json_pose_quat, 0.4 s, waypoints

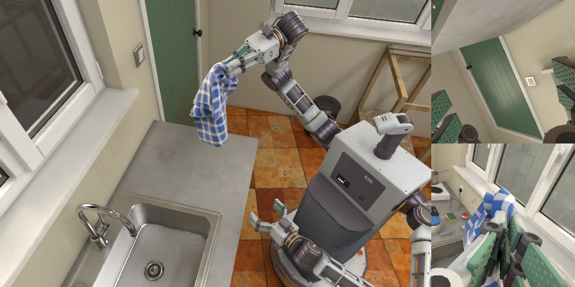R 564 -311 1610, 97 2 -26, 3 -100 3, 5. L 523 -96 1078, 4 -99 -14, 99 2 13, 112. Camera 974 276 2090, -35 -56 -75, -85 52 1
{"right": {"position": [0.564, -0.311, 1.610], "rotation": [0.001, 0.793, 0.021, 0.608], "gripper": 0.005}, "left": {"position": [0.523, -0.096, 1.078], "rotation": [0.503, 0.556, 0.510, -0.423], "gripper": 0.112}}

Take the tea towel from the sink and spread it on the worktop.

{"right": {"position": [0.535, -0.322, 1.687], "rotation": [-0.003, 0.759, -0.001, 0.651], "gripper": 0.000}, "left": {"position": [0.524, -0.108, 1.090], "rotation": [0.518, 0.483, 0.518, -0.480]}}
